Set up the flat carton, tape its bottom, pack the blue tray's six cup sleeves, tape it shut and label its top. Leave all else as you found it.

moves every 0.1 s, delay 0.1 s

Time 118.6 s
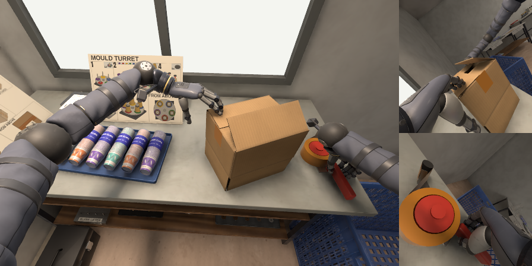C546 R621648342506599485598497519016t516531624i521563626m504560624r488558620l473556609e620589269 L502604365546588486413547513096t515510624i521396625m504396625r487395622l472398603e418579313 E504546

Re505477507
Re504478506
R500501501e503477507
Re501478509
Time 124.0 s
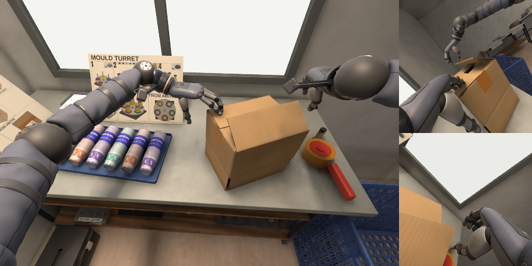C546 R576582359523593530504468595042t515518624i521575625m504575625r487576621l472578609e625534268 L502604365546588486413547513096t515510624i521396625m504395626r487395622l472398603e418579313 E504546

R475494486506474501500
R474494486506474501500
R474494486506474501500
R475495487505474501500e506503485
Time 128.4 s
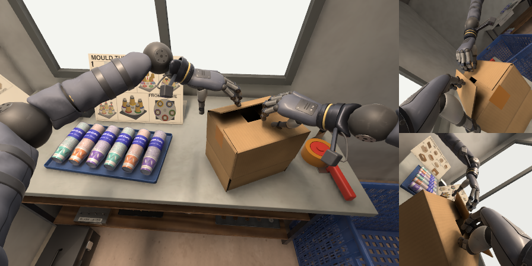C546 R550594349480582553423453544019t515530624i521564625m504564625r487565621l472567609e631541260 L514593361532594512405532502096t515510624i521396625m504396625r487395622l472398603e413567314 E504546

L501520485497500498500
L499518484495500496500
Rt500477502 L498515483492500493500i502501501e487515491
Rt500476502 L499513483490500491500i502502501
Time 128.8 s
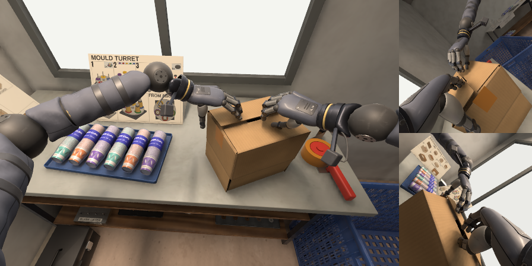C546 R550594349480582553423453544019t516530624i521564625m504564625r487565621l472567609e631541260 L514600354535593509407535500096t515510624i520395624m504395625r487395622l472398603e409572311 E504546

L499511486491500493500
L500510491493500495500i500501500
L501510496i499499500m501504501
Rt500477501 L502510500
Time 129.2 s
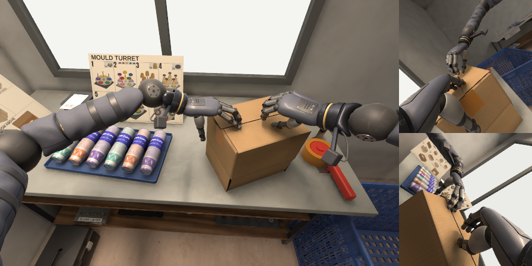C546 R550594349480582553423453544020t516529625i521564625m504564625r487565621l472567609e631540260 L514604347546589498411546494096t515510624i522396625m503393625r487395622l472398603e405579307 E504546

L502509501m501505501
Rt499479501 L502508502m501506501r500501500
Li500502501m501507502
Rt499481501 Li500503501m501508502
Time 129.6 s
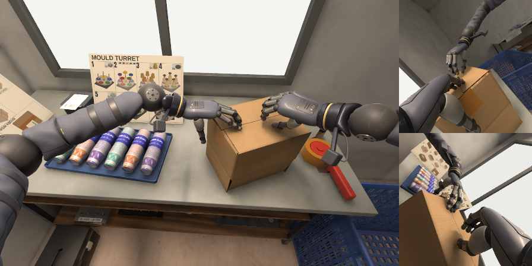C546 R550594349480582553423454544022t516528624i521564625m504564625r487565621l472567609e631541260 L514605346548588498412548494096t515511624i521394624m504392624r487394622l472398603e405581307 E504546

R504509504498502500500t499473500i500508500m500507500r500507500l500507500 Lm501509502
R503505504497507500500t499463498i500516500m500513500r501511500l500514500e504520499 Li500503501m502510502
R504499503496513500500t500459497i500516500m500514500r500515500l500515500e506525496 Lr501502500
R505493503495520499500t500462496m500510500r500511500e503518500 Li499503501m500511502
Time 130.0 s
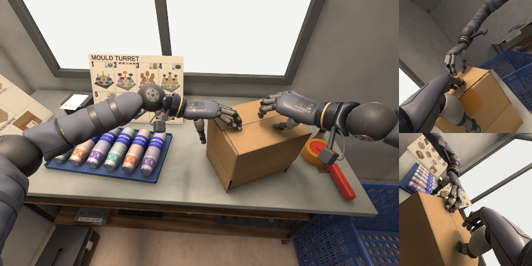C546 R550593350484584552426455550042t514518624i521575625m504574625r488573622l472578610e632544260 L514605346548588497412548495096t515511624i522395625m505392625r487395622l472398603e405581306 E504546

R503488503494525499500t502472496 Li498503501
R510487509495527500500t503485497 Lm499511502
R524489519495527501500t503510502 Lr499500500
R536494525495527502500t501520504 Lm499511502r499499500
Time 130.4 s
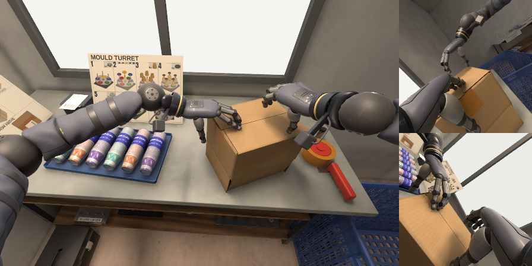C546 R554588352503588547449461577080t516486621i521581625m504581625r487582622l472584610e631547262 L514604346549587498413548495096t515511624i521396625m505393625r488396621l472398603e404581306 E504546

R541497529495527502500t498519503 Lm500512502
R542500529495527502500t498515501
R541501528495526502500e491493515 Lm500512501
R539504520495526502500e492494513
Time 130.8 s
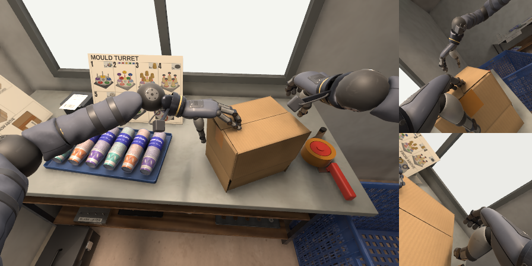C546 R572587363517592536486466593057t515509625i521581625m504581625r487582622l472584610e628546268 L514604346549587498413548495096t515511624i521396625m504394625r487395621l472398603e404581306 E504546

R536509509496527503500e494498510 Lm500513501
R532516498497527504500
R530520490498526505500 Lm500513502
R528522486498526506500
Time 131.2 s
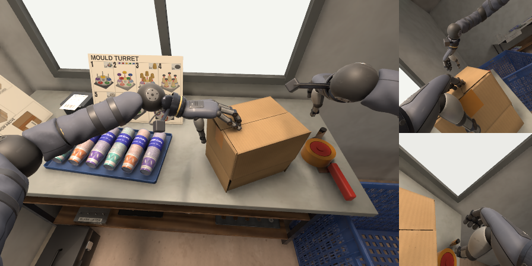C546 R588592364523595522526472593055t515512625i521581625m504581625r487582622l472584610e625545272 L514604346549587498413548495096t515511624i521396625m504394625r487395621l472398603e404581306 E504546

R527522484498526506500 Lm500514502
R527523484498526505500e500505501
R528523484497527505500e500504501 Li500501500
R528523484497527506500e500506501
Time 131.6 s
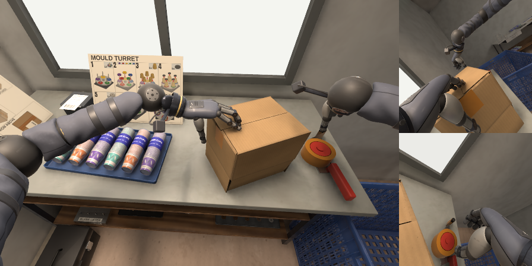C546 R600602357521597510563479575055t515512625i521581625m504581625r487582622l472584610e626549271 L514605346549587498413548495096t515511624i521397625m504394625r487395621l472398603e404581306 E504546

R527523484498526506500e501507499 Lm500514502
R527524485498526505500 Lm500515502
R526525485498526505500 Li500499500
R522530488499524505500
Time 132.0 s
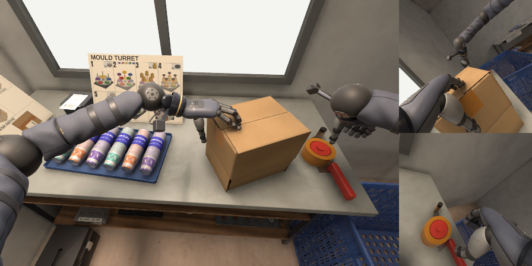C546 R611612349514599500589487544055t515512625i521581625m504581625r487582622l472584610e626551271 L514604346549587498413549495096t515511624i521398625m504395625r487395621l472398603e404581306 E504546

R517536491500522505500
R514539493501520504500 Li500499500m501515502
R512540494502519503500e495513508
R510535495502516503500
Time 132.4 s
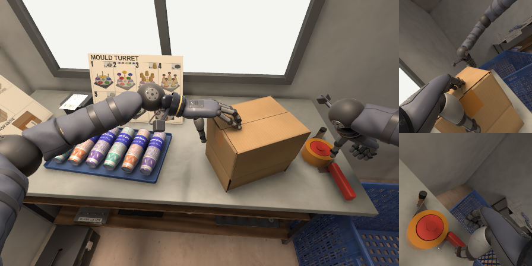C546 R618625344507600498599494516055t515512625i521581625m504581625r487582622l472584610e626558273 L514604346549587498413549495096t515511624i521396625m504395625r487395621l472398603e404581306 E504546

R507527496501512502500
R504517498500508501500 Li501500500
hold
hold
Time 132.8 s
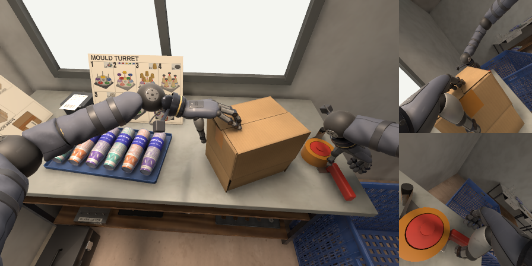C546 R621638342503600498600497495055t515512625i521581625m504581625r487582622l472584610e624562275 L514604346549587498413549494096t515511624i521396625m504395625r487395621l472398603e404581306 E504546

R500500500 Lm500516502
hold
R500503501t500504500i500495501m500495500r500495500l500497500 Li500501500
R500509501
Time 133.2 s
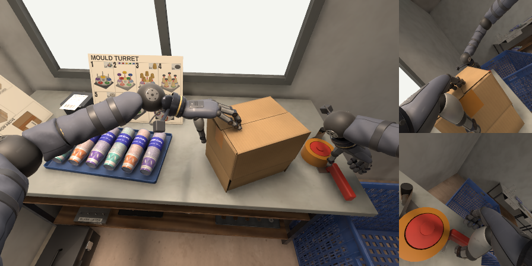C546 R621638342503600498600497496055t515512625i521581625m504581625r487582622l472583610e624563275 L514604346549587498413549494096t515511624i522395625m504395625r487395621l472398603e404581306 E504546

R499515500i500495500m500495500r500495500l500497500
R499517500t500504500i500494500m500495500r500495500l500497500 Li499501500
R500517500t500504500i500494500m500495500r500495500l500497500 Lm500517502
R500516500t500505500i500494500m500495500r500495500l500497500 Li499502501
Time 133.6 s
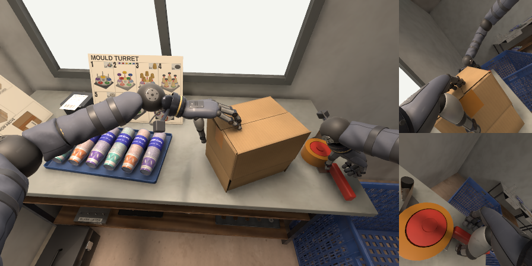C546 R621644342503600498600497496042t515517625i521574626m504574625r487575622l473579610e623565276 L514604346549587498413549494096t515511624i521396624m504395625r487395621l472398603e404581306 E504546

R500513501t500505500i500494500m500495500r500495500l500497500 Li500501500
R500508501t500505500i500494500m500495500r500495500l500497500 Li500502500
Rt500505500i500494500m500495500r500495500l500496500 Li500502500
R500501501t500506500m500495500r500495500 Li500506502
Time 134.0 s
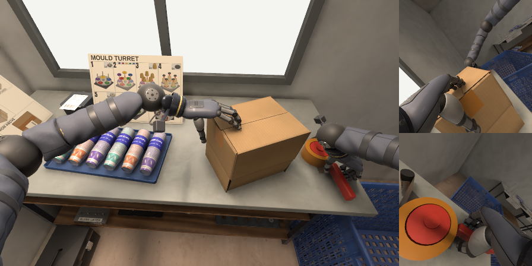C546 R621648342504600498600496496030t515522625i521567626m504568625r487568622l473575610e622567277 L514604346549587498413549495096t515511624i521397624m504395625r487395621l472398603e404581306 E504546

Rt500506500i500500499m500495500r500495500l500496500 Li500507502
Rt500506500m500495500r500495500l500496500 Li500509502m500517501
Rt500506500i500501500m500499500r500495500l500496500 Li500508502
Rt500507498i500497500m500498499r500495500l500492500 Li500509502
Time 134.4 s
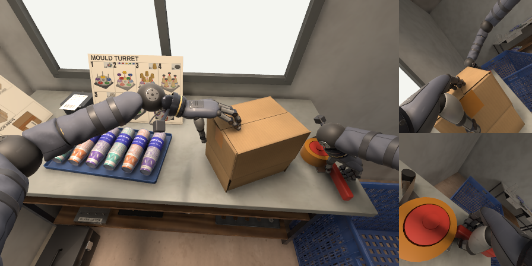C546 R621648342503600498600497496021t515528625i521565625m504563626r487563622l473570610e622567277 L514604346549587498413549494096t515511624i521399625m504396625r487395621l472398603e404581306 E504546

Rt501519494i500491498m500495498r500497499l500491500 Li500510502
Rt503529488i500486495m501492496r501495498 Li500510502
Rt503531487i500486495m501491496r501494498 Li500511502
Rt503531487i499486495m501490496l500497499 Li500512503
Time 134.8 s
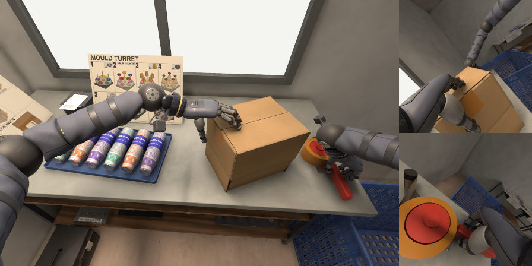C546 R621649342503600498600497496017t516531624i521562625m504562625r487562622l472562610e622567277 L514604346549587498413549494096t515510624i521400626m504397625r487395621l472398603e404581306 E504546

Lm500515502
Ri499485495 Li500510502m500514501
hold
Lm500513501
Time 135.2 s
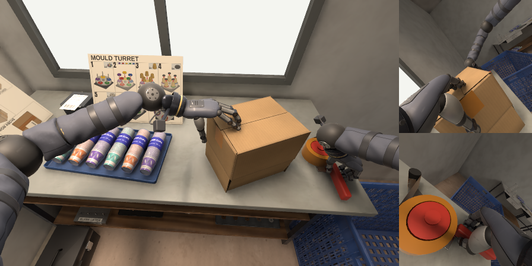C546 R621649342503600498600497496016t516531624i521562625m505562625r488561622l472560609e622567277 L515604346549587498413549494096t515510624i521401626m504397626r487395621l472398603e404581306 E504546

R500499501 Li500509502
hold
Lm500512501
R500500501
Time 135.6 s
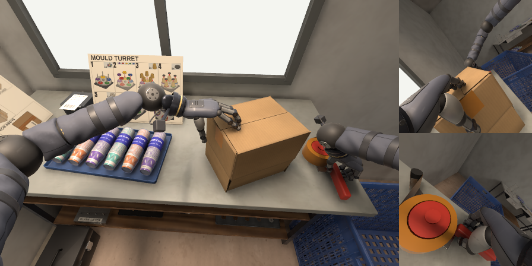C546 R621648342503600498600497496016t517531624i521563625m505562625r488560622l472560609e622567277 L514604346549587498413549495096t515510624i521400626m504397626r487395621l472398603e404581306 E504546

Rt500530487l501500500
R504500503500495500500 Lm500511501
R510499506500488500500 Li501508501
R514498508499482499500e507493491
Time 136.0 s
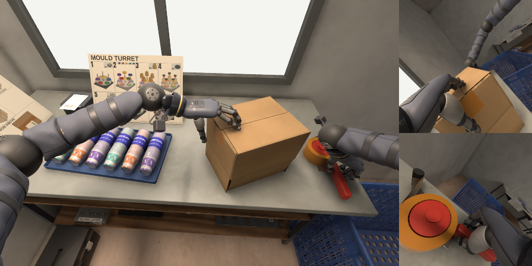C546 R622648342503600499600497501016t517531624i521563625m505562625r488560622l473560609e623567276 L514604346549587498413549495096t515510624i521400626m504397626r487395621l472398603e404581306 E504546

R516497510499478498500e508492489 Lm501511501
R517497512499477498500t499529488l499500500e508494488
R516497513499477499500 Li500510502m500510501
R515497513499477499500
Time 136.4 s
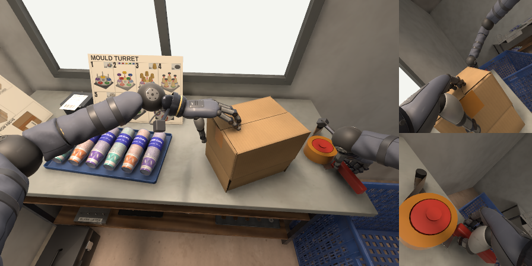C546 R629647347506600498594494534016t518531624i521563625m505561625r488559622l473560609e626565271 L514604346549587498413549494096t515510624i521400625m504397625r487395621l472398603e404581306 E504546

R514497514499476498500
R513496515499476498500t497529488i499483494l500499500
R511496516499477498500
R510496517499477499500 Lm500509501
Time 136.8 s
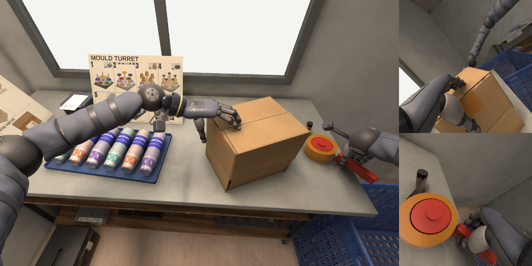C546 R636646353510600499576493565016t518531624i520563625m505561625r488559621l473559609e629564267 L514604346549587498413549494096t515510624i521400626m504397625r487395621l472398603e404581306 E504546

R509496518499476499500e501495499
R508496518499476498500
R505497518498477499500
R503497518498477499500t496529487i501483494m500492497l500499500
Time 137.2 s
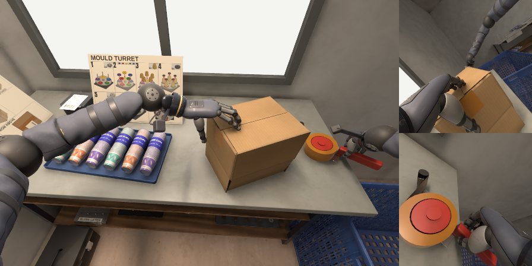C546 R640645360512599501548493587016t518531624i520563625m505561625r488558621l473559609e629562266 L514604346549587498413549494096t515510624i521400626m504396625r487395621l472398603e404581306 E504546

R503496519499476499500 Lm500509502
R502496518499477498500 Lm500508502
R500496517499479498500 Li499511502
R499497516498479498500
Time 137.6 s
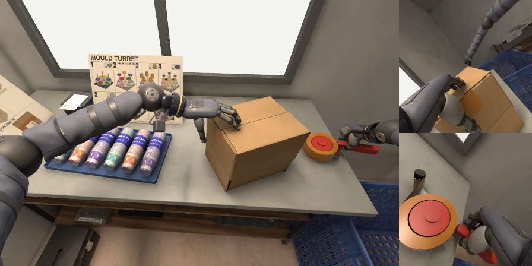C546 R641643368513599504516494599016t517531624i521562625m504561625r488559621l473558609e627562270 L514604346549587498413549494096t515510624i521400626m504396625r487395621l472398603e404581306 E504546

R498497516498478498500t495530487i499484494
R496497514500478498500 Lm500508501
R494497512504480498500
R493496509509482498500
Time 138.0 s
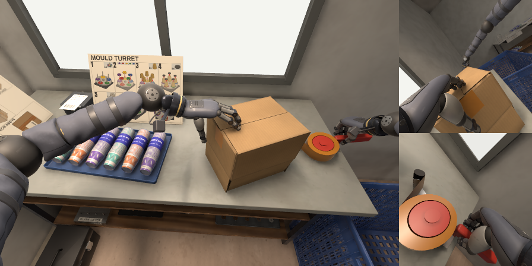C546 R640642374514599507488495599016t517531624i521562625m504561625r488559621l473558609e623568275 L514604346549587498413549494096t515510624i521400625m504396625r487395621l472398603e404581306 E504546

R492493506515485499500
R491490503519487499500
R490488501521488498500
R489487502521489499500 Lm500507501
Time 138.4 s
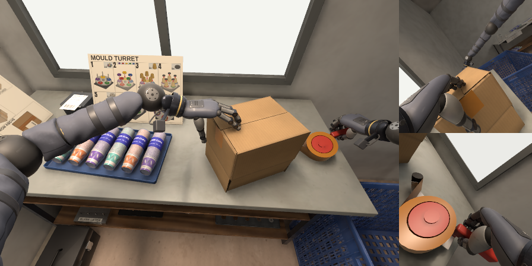C546 R636638378512593535463471588016t516531624i521562625m504561625r488560622l473559609e625575269 L514604346549587498413549494096t515510624i520400625m504396625r487395621l472398603e404581306 E504546

R488486502520489499500 Li500511502
R488486502521489499500
R487486502521489499500
R487487502521489499500
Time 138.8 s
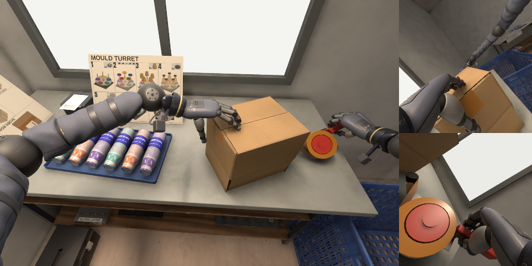C546 R630632380505577563449447568016t514530624i521561625m504561625r488560622l472560609e626587260 L514604346549587498413549494096t515510624i520400625m504396625r487395621l472398603e404581306 E504546

R487489502521489499500i499487495m500493497l501497499e479537501 Li501511502
R487491501521489499500e474537506
R487493500521489499500e473529512
R487490500521489500500e474520518
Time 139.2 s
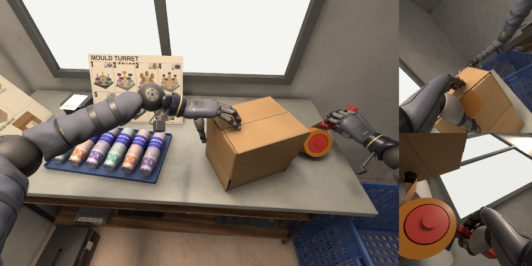C546 R624626380494553584439431539016t514530624i520561625m504561625r488561622l472560609e618602259 L514604346549587498413549494096t515510624i521400625m504396625r487395621l472398603e404581306 E504546

R486481500520490500500e479511519 Lm501506501
R486468501519490499500e484504518
R488458500517491499500e489500516 Lm500506502
R490454500514492500500t500531487m501494498
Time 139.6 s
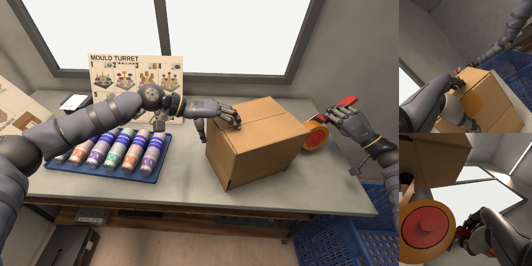C546 R617616380480526594434425507016t513529624i520560624m504561625r488561622l472560609e608608267 L514604346549587498413549494096t515510624i521400625m505396625r487395621l472398603e404581306 E504546

R491452500512493500500
R491452500512493500500 Li499511502
R492453500512493500500
R493456500510494500500t501532487i500489496m500494498r500495498 Lm500506501
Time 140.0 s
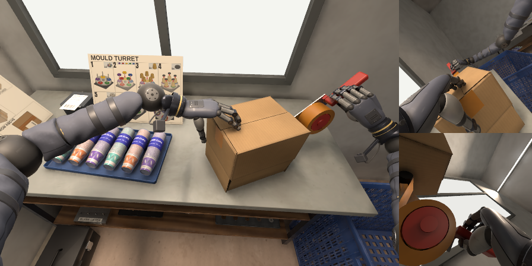C546 R613594380470507595434427485017t513529624i520560624m504561625r488561622l472560609e607606272 L514604346549587498413549494096t515510624i521400625m504396626r487395621l472398603e404581306 E504546

R494465500508496500500
R496476501506497501500
R497488501
hold
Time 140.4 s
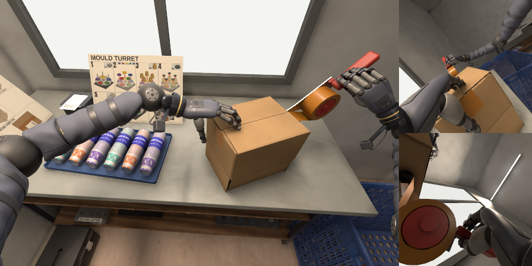C546 R611581379465497594434429473017t513529624i521560624m504561625r487560622l472560609e607602276 L514604346549587498413549494096t515510624i521400625m504396625r487395621l472398603e404581306 E504546

hold
Rt502532487i500490496r501495498
Lm500506501
hold
R502504502499500502500
R504510504497501505500
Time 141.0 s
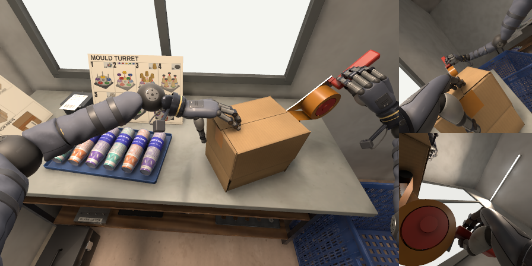C546 R611580379464497593435429473017t514529624i521560624m504560625r488561621l472560609e607602276 L514604346549587498413549494096t515510624i521400625m504396625r487395621l472398603e404581306 E504546

R505513505496501507500
R505514504496500507500
R504514503496500506500t503532488i499490497l502497499
R503513503497501506500
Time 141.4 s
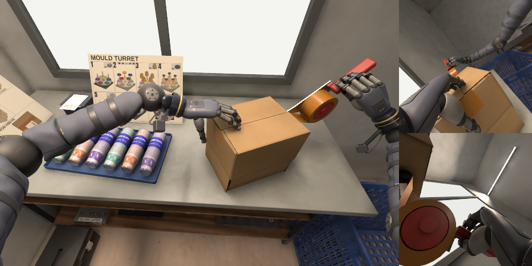C546 R613586381465499594441422477017t514529624i521560624m504560625r488561621l473560609e605602277 L514604346549587498413549494096t515510624i521400625m504396625r487395621l472398603e404581306 E504546

R501510502497500507500
R499506500497500507500t504533487m500495499l501498499
R497503499498500507500
R495500499498500506500
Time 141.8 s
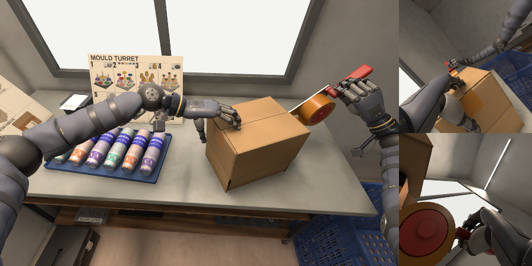C546 R613590381466499594448417480017t513528625i521558624m504560625r488561622l473561609e604604277 L514604346549587498413549494096t515510624i521400625m504396625r487395621l472398603e404581306 E504546

R495498500498500504500t506534487i499493498r500495498l500497499
Rt508534487i499494498l500497499
R498499500
Li500511502
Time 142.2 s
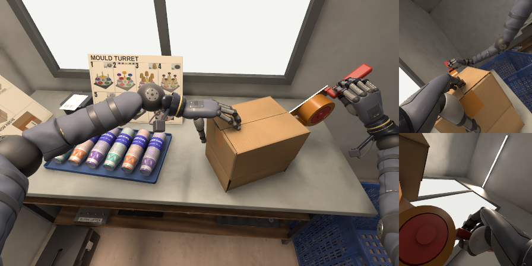C546 R612590381466499594452414482017t511527625i520558624m504560625r488563622l473564609e602607275 L514604346549587498413549494096t515510624i521400625m504396625r487395621l472398603e404581306 E504546

Rt510535486l500496499 Lm500505501
R498496501
R498491501l499496499
R498488500t511535486i500495498
R498487500
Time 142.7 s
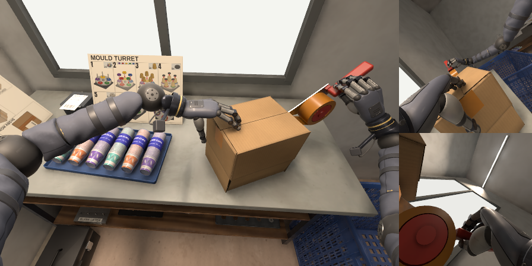C546 R612587381466499594452414482017t511527625i520557624m504560625r487563622l473564609e603607275 L514604346549587498413549494096t515510624i521400625m504396625r487395621l472398603e404581306 E504546

R499486500t512535486r500494498
R499486501
R498490501
R498495500t512535486
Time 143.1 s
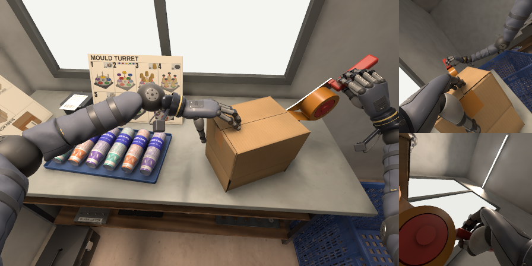C546 R612582381466499594452414482017t511527625i521558624m504560625r487563622l473564609e603607274 L514604346549587498413549494096t515510624i521400625m504396625r487395621l472398603e404581306 E504546

Rm500496498l499496500
Rt513535485
Rl498495499 Lm500505502
R499503501t514535486
R499509501m500496499
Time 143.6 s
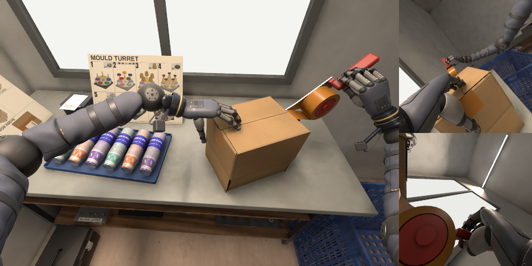C546 R612582380466499594451414482017t512527625i521557624m504561625r487563622l473564609e603607274 L514604346549587498413549494096t515510624i521400625m504396625r487395621l472398603e404581306 E504546

R498513501
R498513501499499503500t514536485
R499513502498499505500
R501513502497499507500t515536485i500496498
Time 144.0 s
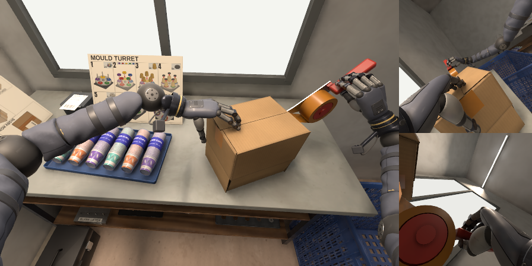C546 R612586381466499594452414482017t512527625i521558624m504561625r487563622l472564609e603607275 L514604346549587498413549494096t515510624i521400625m504396626r487395621l472398603e404581306 E504546

R502513502497499509500 Lm500505501
R502512502496500510500
R501512502496500510500i500496499
R501511502496499509500t516536485 Lm499505501
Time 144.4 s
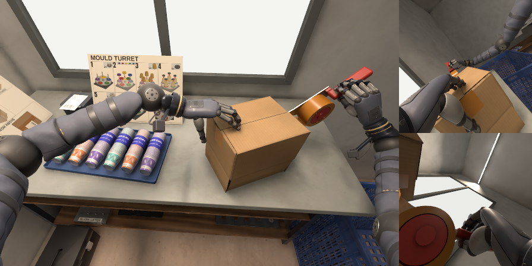C546 R614591381466499594459410484017t512527625i521558623m504561625r487563622l472564609e601608276 L514604346549587498413549494096t515510624i521400625m504396626r487395621l472398603e404581306 E504546

R500509502497499508500e494503505
R499506502498499506500e494502504
R498503501498499504500t517536485e497502502
hold
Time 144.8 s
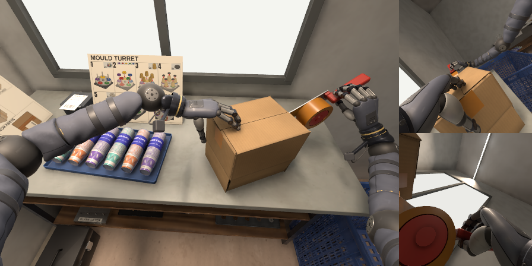C546 R615596382467499594469406488017t512527625i521557624m504561625r487563622l473564609e599608277 L514604346549587498413549494096t515510624i521400625m504396625r487395621l472398603e404581306 E504546

hold
R496499501t517537484
R496492501497500502500l498495500
R496483501496502502500t518537484i499497499
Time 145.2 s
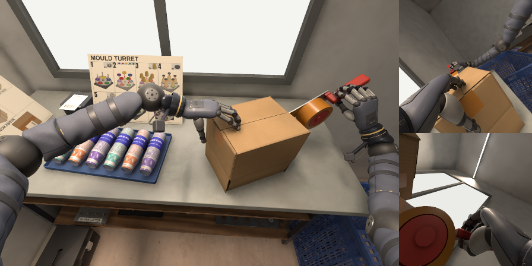C546 R616596382467499594469406489017t513527625i521557624m504561625r487563622l473564609e599608277 L514604346549587498413549494096t515510624i521400625m504396625r487395621l472398603e404581306 E504546

R496479500497502501500
R496479500498500501500l497493499 Lm499504500
R496480500499499501500
R496481500500499500500
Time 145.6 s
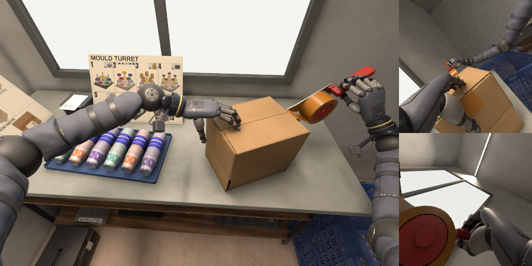C546 R615587382470503595467406492018t513527625i520558624m504561625r487563622l472563610e599611274 L514604346549587498413549494096t515510624i521400625m504396625r487395621l472398603e404581306 E504546

R494481500501499498500l498493499 Lm499503501
R492480499501499496500
R488477497503499492500
R483475495504499488500l497495499e508498496
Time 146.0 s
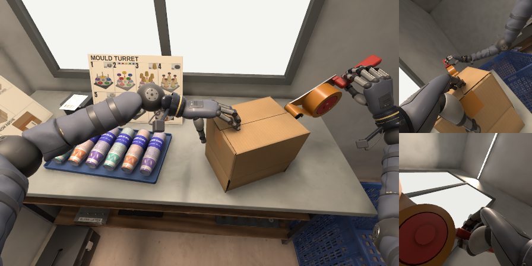C546 R613579381469503595460409490017t520529625i520560625m504561626r487561621l472560609e601609274 L514604346549587497413549494096t515510624i521400625m504396625r487395621l472398603e404581306 E504546

R484472495505500486500t504529487i500486495m500492497r501496498l501501500e510495496
R484474495506500485500t497523490i500479493e509494497 Lm500504502
R482475494506500485500t495523490
R479478493506500484500i499481494r500498499l501499500
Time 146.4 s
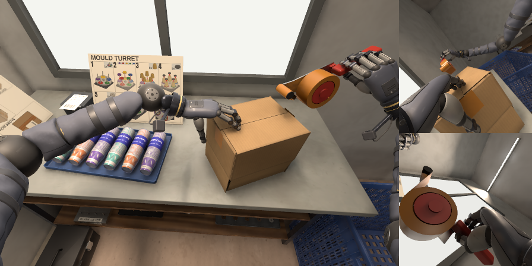C546 R606567379470501595440422482014t527534623i522565626m504561626r488559620l472559609e605607272 L514604346549587497413549494096t515510624i521399625m504395625r487395621l472398603e404581306 E504546

R477480492506500484500
R476482492506500484500t497528488i498485495r500498499
R476483492506499483500 Lm500505501
R476483492506499483500t496528488
